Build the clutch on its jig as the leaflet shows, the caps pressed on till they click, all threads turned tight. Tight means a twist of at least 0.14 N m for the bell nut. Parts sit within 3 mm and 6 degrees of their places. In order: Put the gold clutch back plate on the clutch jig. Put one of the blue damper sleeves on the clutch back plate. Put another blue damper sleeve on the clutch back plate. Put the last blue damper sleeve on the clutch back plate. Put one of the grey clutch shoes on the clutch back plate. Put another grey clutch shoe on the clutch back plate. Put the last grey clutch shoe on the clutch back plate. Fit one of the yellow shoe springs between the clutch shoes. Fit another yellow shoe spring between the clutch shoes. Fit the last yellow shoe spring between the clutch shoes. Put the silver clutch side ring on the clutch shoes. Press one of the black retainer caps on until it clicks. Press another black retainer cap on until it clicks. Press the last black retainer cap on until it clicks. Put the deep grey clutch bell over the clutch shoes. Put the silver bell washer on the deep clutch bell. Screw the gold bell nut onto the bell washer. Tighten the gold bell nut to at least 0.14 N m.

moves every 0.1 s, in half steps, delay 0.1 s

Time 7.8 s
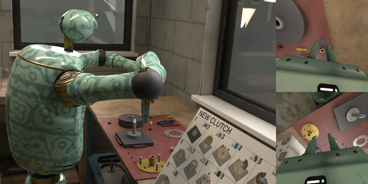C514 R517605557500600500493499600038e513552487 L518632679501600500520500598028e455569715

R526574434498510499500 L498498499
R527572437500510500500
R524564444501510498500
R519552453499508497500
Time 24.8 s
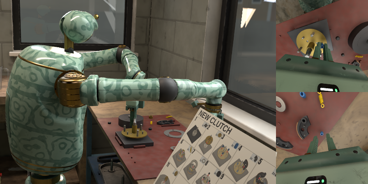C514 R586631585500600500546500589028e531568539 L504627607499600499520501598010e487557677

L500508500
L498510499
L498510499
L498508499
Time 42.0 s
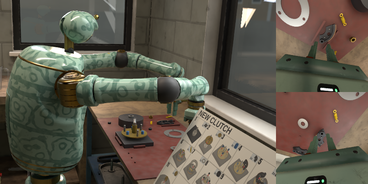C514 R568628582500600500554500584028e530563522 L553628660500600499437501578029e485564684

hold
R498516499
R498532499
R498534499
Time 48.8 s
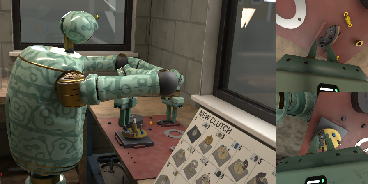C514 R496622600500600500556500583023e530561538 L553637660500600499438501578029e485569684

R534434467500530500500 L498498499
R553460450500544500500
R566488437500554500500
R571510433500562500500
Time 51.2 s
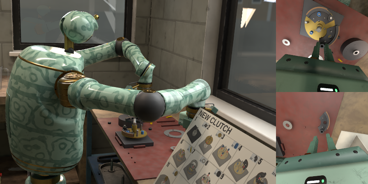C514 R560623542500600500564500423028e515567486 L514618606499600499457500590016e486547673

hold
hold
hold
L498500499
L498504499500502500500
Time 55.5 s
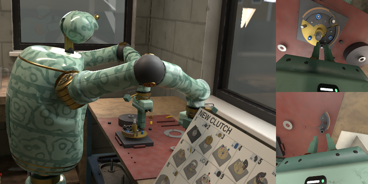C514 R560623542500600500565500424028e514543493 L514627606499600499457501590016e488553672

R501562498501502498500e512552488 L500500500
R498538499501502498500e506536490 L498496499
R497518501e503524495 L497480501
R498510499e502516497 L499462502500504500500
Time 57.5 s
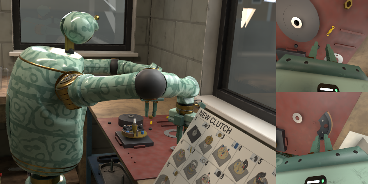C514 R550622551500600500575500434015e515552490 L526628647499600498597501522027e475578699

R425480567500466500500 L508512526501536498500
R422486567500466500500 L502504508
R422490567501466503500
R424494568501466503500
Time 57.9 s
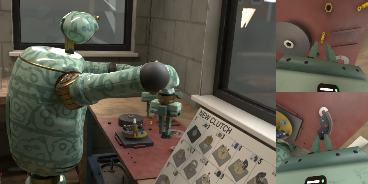C514 R534618566501600499590499455015e519548498 L528631654500600499600500494027e473583701

R423496570502466501500
R424498568502468501500
R431502561502470501500e517490569
R444506550502476501500e512492561
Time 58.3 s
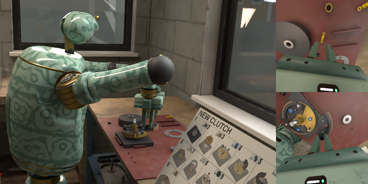C514 R518617581501600499598499479015e524545512 L527631654500600499600500494027e473583701

R466504529502486501500 L498498499
hold
hold
hold
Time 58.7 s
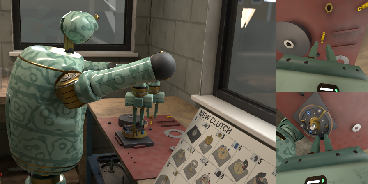C514 R510618588500600500600500491015e525544520 L527631654500600499600500494027e472583701

R499500502
R499502502500502500500
R500506500501504498500
R498508499501504498500
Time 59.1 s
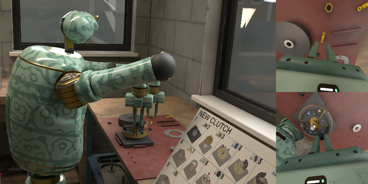C514 R510619588500600500600500490015e525544520 L527631654500600499600500494027e472583701

R498508499
R498508499
R500510500
R500510500
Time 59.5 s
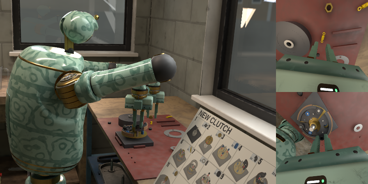C514 R510621588500600500599500488015e526546520 L527631654500600499600500494027e472583701

R500508500
R498508499
R498508499
R498508499
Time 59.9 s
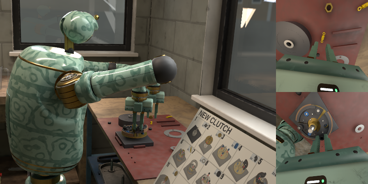C514 R510623588501600500599500488015e526547521 L527631654500600499600500494027e472583701

R497508501
R499510502
R500510500
R498508499
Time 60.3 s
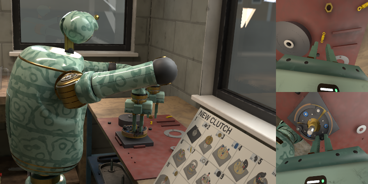C514 R510626588501600500599499489015e527548522 L527631654500600499600500494027e472583701

R498508499
hold
hold
R500502500500500500510 L499516502
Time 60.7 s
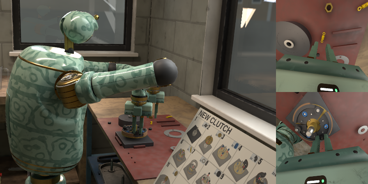C514 R510627588501600500599499488015e527549522 L527631654500600499600500494027e472583701

R500502500500500500508 L499532502
L499534502
R498498499 L498528499
R498480499 L498520499
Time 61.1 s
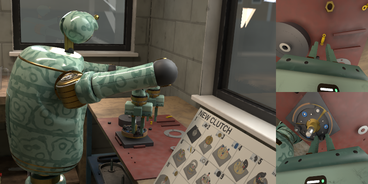C514 R510628588500600500599500488023e527549522 L527637654500600499600500494027e472586701

R502458501500502500500 L500510500
R516442505500518500500 L500504500
R533442511500536500503 L498500499500500500474
R553470516500554500500
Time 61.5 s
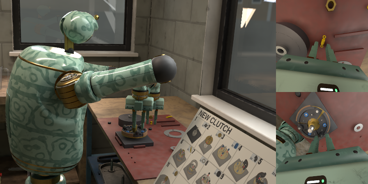C514 R512620588501600500599500483023e526546520 L527640654500600499600500494027e472588700

R568502520500570500500
R574518521500578500500 L500500500
R576522520498578499500
R576520520499578497500
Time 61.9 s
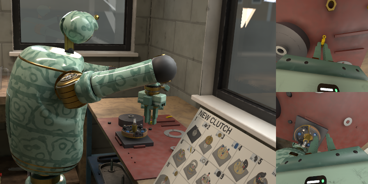C514 R526618592500600500579500438026e527547522 L527640654500600499600500494009e472588700

R575522522501578498500 L498496499
R575524522501578498500e508520533 L498478499
R575526522501580498500 L498456496500498500500
R575528522501580498500 L492440474500488500500
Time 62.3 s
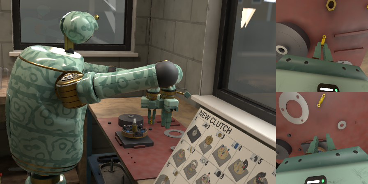C514 R542623597500600500531500405026e529552528 L527638654500600499600500494009e472587700

R574532521501578498500 L486436445500478500500
R570532519499572497500 L481444419500468500500
R560528517499562497500 L476454404499462502500
R535516512501536498500 L472462399499458502500
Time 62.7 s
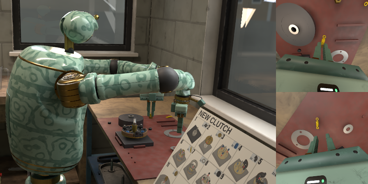C514 R558629601500600500474500404026e530559537 L525625643500600499600500510009e476576697

R511504504501512498500 L471466396499456502500e538458444
L472472395498456499500
R498500499 L473480393498456499500
L473484393500456500500
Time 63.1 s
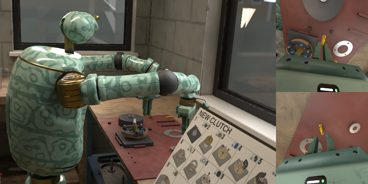C514 R563631603500600500458500409026e530562540 L519618621500600499591501541009e485566685

L474494400499460502500
L484526434497474501500
L491554472498488499500
L497544493
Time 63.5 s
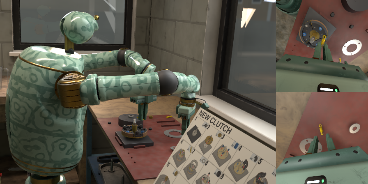C514 R563631603500600500458500409026e530562540 L514619601499600500576501565009e491560669

hold
hold
hold
L500500500
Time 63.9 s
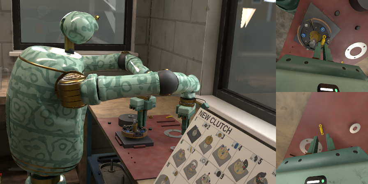C514 R563631603500600500458500409026e530562540 L514624600499600499575501566009e491564669

L500504500500498500500
L500506500500496500500
L500506500
L500506500
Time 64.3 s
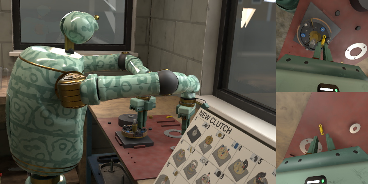C514 R563631603500600500458500409026e530562540 L514625600499600499574501567009e491565669

L498508499
L498508499
L498506499
L500506500
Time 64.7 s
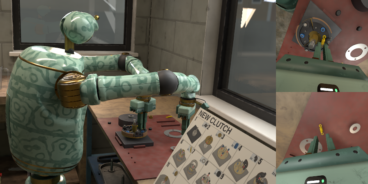C514 R563631603500600500458500409026e530562540 L514627600499600499574501567009e491566669

hold
L498498499
hold
L500500500
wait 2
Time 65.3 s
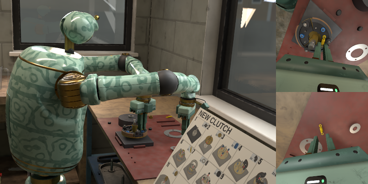C514 R563631603500600500458500409026e530562540 L514628600499600499574501567009e491566669

hold
R498516499 L499500502500500500510
R498532499 L499500502500500500505
R500534500
R500528500 L498496499
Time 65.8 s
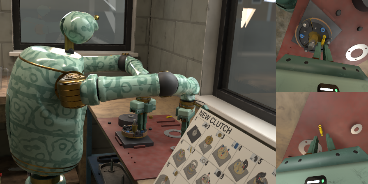C514 R563635603500600500458500409026e531564540 L514628600499600499574501567009e491566669

R498520499 L498480499
R498512499 L498458499
L498430499
R500500500500500500474 L501412503500498500500
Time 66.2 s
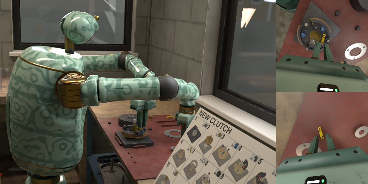C514 R563640603500600500458500409026e531566541 L514623600499600499574501567014e491563669

L510422522500488500500
L518444544500476500512
L528480570500466500500
L535510586500456500500
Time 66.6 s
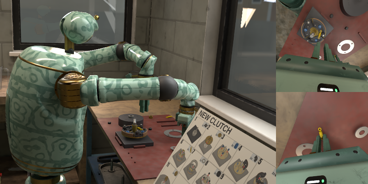C514 R563640603500600500458500409009e531567541 L516607605500600499567501574025e488551672

L538524593499452502500
R498494499 L540526592500452500500
R498476499 L539526591502452501500
R494456499500498500500 L538524593502452501500e482522541
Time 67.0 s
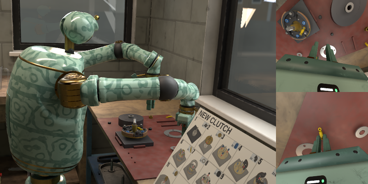C514 R563640603500600500458500409009e531566541 L525611624500600498538502592026e483553684

R468444495500492500500 L538524593501452498500e481522540
R437440488500484500500 L538526593501452498500
R415442482500476500500 L537524590501454498500
R403450479499472502500 L537526590500454500500
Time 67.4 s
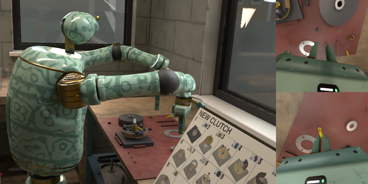C514 R556629602501600500464501407009e530559535 L534617645500600498502502600026e479557692

R399454479498472503500 L539530591500454500500
R399456479498472503500 L539532591501454498500
R399456479499472502500 L538534588501454498500
R399454479499472502500 L536534584501454498500
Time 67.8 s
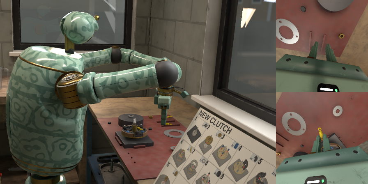C514 R535618597501600500484500401009e528551526 L542624665500600498468502595026e477561696

R399454479499472502500 L531532577503460499500
R400464480499472502500 L527528563503468499500
R413506482499476502500 L516516535501482498500
R434550486499482502500 L505504510501494498500
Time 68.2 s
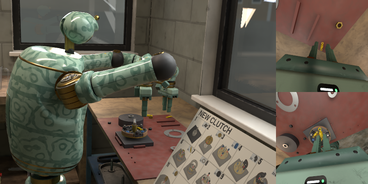C514 R514609593501600500505500400009e526544522 L549631682499600498441501580026e478567695

R463572492501490503500
R485572498e512534512
R496546500e507520509
hold
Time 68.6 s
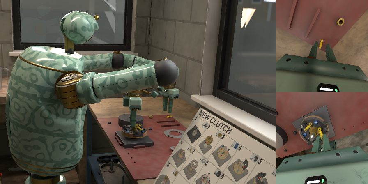C514 R505623591500600500514500401009e528551525 L550632683500600499438501579026e479567695

hold
hold
hold
R500502500500498500500
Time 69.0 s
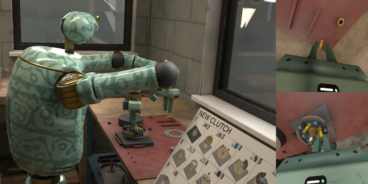C514 R505625591500600500514500401009e528551525 L550632683500600499438501579026e479567695

R500506500500496500500
R500508500
R498508499
R498506499
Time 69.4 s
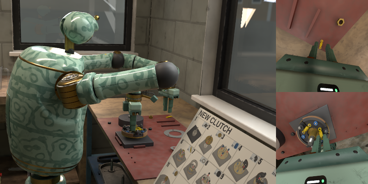C514 R505626591500600500515500401009e529552526 L550632683500600499439501579026e479567695

R498506499
R500506500
R500506500
hold
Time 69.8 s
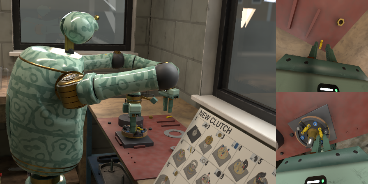C514 R505628591500600500515500401009e529553526 L550632683500600499439501579026e479567695

R498498499
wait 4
R500500500
R500500500500500500510 L498502499
R498500499500500500505 L498516499
L498530499
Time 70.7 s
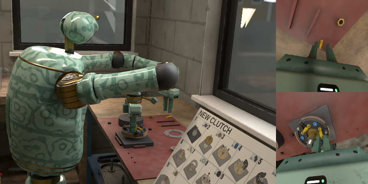C514 R505628591500600500515500401013e529553526 L550632683500600499439501579026e479567695

L500534500
R498494503 L500528500
R499476502 L499518497
R500452500 L498510499
